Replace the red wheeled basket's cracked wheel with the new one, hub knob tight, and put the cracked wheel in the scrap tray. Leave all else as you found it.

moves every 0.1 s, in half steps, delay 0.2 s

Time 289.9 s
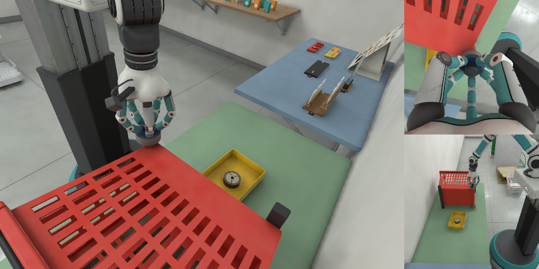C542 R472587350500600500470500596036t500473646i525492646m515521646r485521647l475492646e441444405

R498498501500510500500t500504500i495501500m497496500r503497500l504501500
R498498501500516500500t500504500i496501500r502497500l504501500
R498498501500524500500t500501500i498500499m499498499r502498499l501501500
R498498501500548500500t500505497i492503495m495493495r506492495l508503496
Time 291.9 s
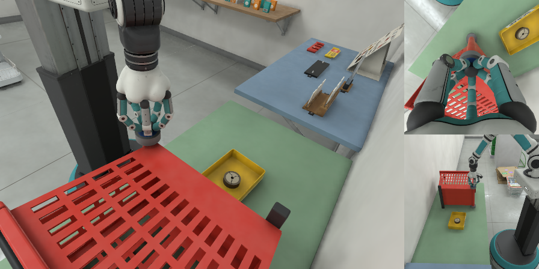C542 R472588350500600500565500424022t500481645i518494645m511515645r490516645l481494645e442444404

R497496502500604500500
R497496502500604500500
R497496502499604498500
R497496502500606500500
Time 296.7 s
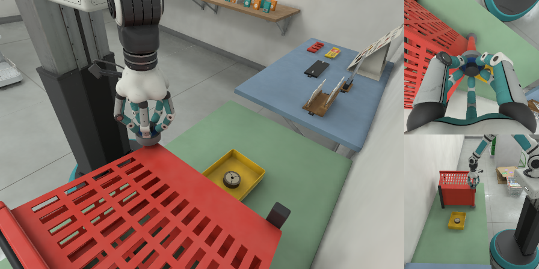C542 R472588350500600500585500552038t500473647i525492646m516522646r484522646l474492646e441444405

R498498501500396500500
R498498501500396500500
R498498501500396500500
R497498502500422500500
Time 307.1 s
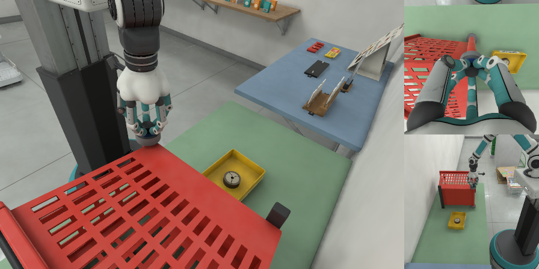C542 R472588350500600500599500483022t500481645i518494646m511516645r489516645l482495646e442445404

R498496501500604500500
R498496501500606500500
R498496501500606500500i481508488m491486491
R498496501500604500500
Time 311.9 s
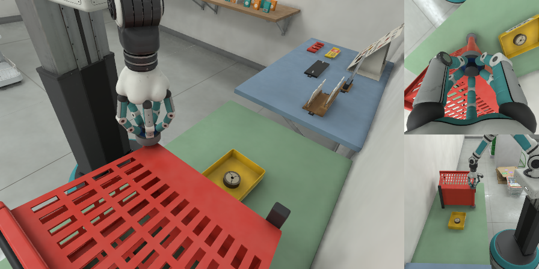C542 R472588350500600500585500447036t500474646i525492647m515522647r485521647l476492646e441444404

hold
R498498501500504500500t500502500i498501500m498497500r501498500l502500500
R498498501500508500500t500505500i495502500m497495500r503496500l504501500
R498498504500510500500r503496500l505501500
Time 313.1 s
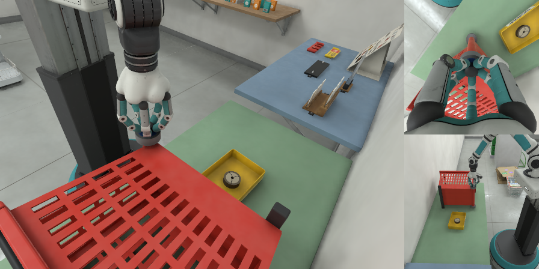C542 R472588350500600501562501422022t500481645i518494645m512515646r489516646l481494645e442445404

R497496502499610498500i482506489m487485488r510484489l518505489
R497496502500610500500
R498496501500608500500l518505490
R498496501500608500500
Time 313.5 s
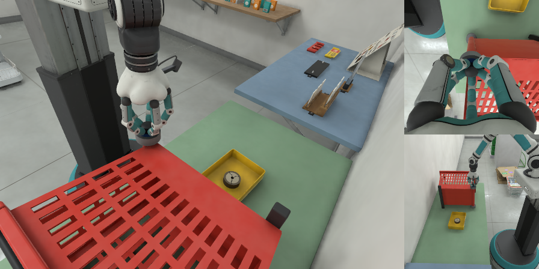C542 R472589350500600500487500401022t500481645i518494645m512515646r489516646l482494645e442445404

R498496504500606500500
R498496504500586500500
R499496503500566500500
R499496503500556500500t500512493r508484490l518504490
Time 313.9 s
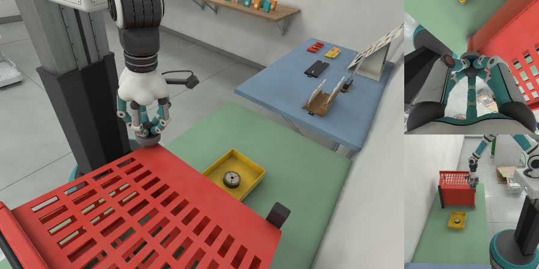C542 R472589350500600500420500440022t500481645i518494645m511515646r489516645l482494645e442445404

R498496501500552500500
R498496501500540500500i483509490m485487489r506482490l518501490
R499496503497526499500i484511490m483488489l519499490
R499494503497520499500
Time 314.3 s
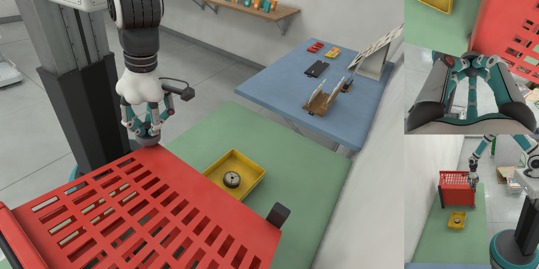C542 R472589350500600501402500480022t500481645i517491645m514513646r491517645l481497645e442445404

R499494503500520500500i485513490m482489489r505481490l520497490
R498496501500520500500
R498496501500518500500
R499494503500518500500i485514490m481490489r504481490l520496490
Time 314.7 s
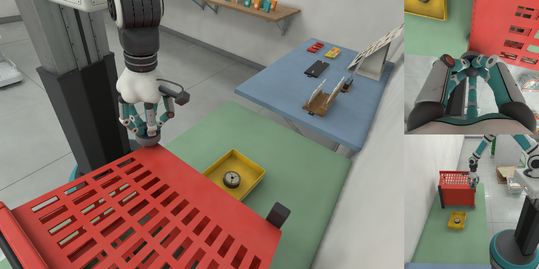C542 R472589350500600500400500497022t500481645i517491645m514513646r491517645l481497645e442445404

R499496503500520500500
R499496503500520500500
R499498503500500500500i486515489m480490488r504480489l520496489
hold
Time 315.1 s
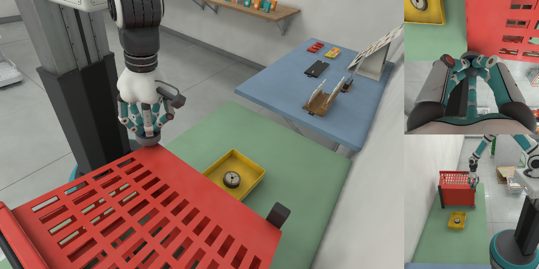C542 R472589350500600500400500509022t500481645i517492645m513513646r490517645l481495645e442445404

hold
Rm480491488r503480489
hold
Rt500511494i486508491m484489489r507483490l518500490
R498498504500500500500t500505497i494505496m493495496r502492496l509499496
R498496504499496498500t500499500i500500501m500500501r501500500l501500500
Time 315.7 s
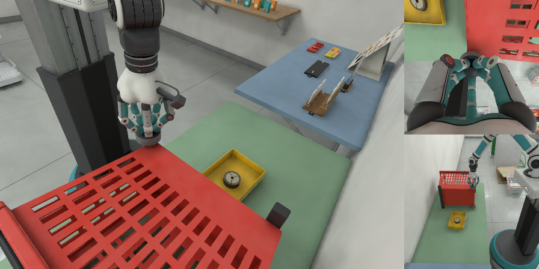C542 R472589350500600500400500508021t500481645i517494645m513513645r489516645l481494645e442445404

Ri501500500m500501500r500501500l500499500
R498498501l499499500
Rt500499500i500500499m499501499r499500500
Ri501500499m500502499r499501499l498499499
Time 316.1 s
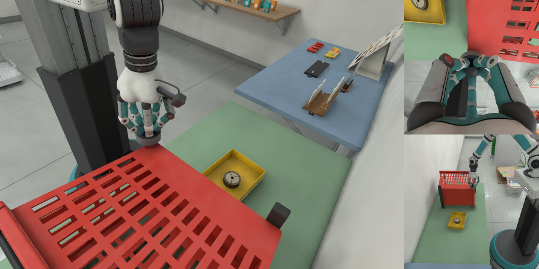C542 R472589350500600500400500506025t500479645i519493646m515514646r489518646l480494646e441444404

R498496501t500494500i507499500m503507500r496505500l494498500
R498492501t500490500i511497500m506512500r492509500l491497500
R499478503500502500500t500487501i513497501m507513501r491510501l488496501
R499458503500504500500t500487501i513496501m507512501r491510501l488496501
R498436501500504500500t500487501i512496501m506511501r492509501l488496501
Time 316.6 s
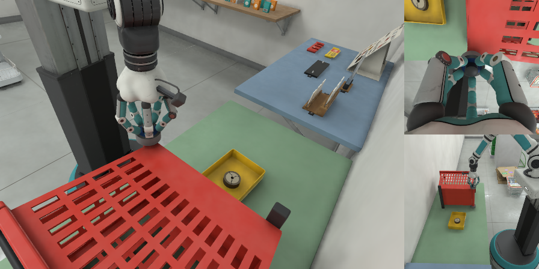C542 R472588350500600500400500506040t500472646i526491646m518522646r484523646l473492646e441444404

R498418501t500489500i511496500m506509500r493509500l489496500
R497422502t500493500
R498438501
R498464501m501502500l498499500
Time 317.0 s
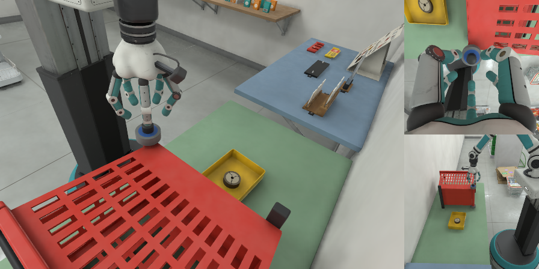C542 R472574350501600500400501509069t500456647i540487647m525534647r475534647l460487647e438438410

Ri501500500
R498498501
hold
hold
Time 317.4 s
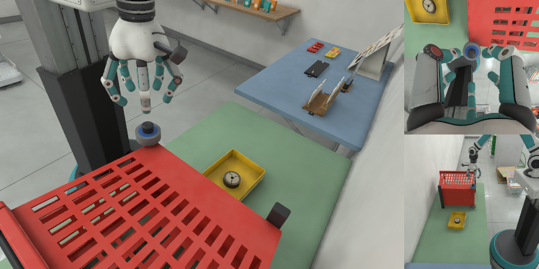C542 R472567350500600500400500509074t500455647i543486646m527536646r473537646l457486646e436434415

hold
hold
hold
hold
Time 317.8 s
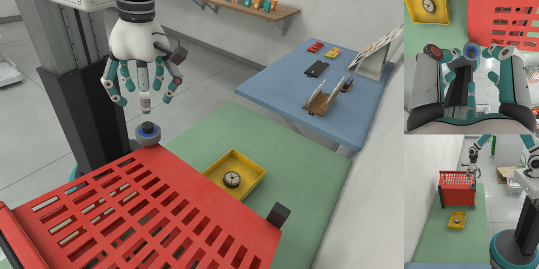C542 R472567350500600500400500509075t500455647i543486646m527537646r473537646l457486646e436434415

hold
hold
hold
hold
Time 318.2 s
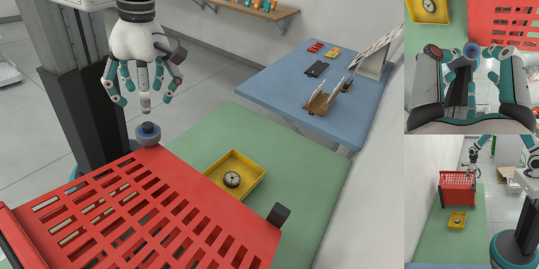C542 R472567350500600500400500509075t500455647i543486646m527537646r473537646l457486646e436434415

done
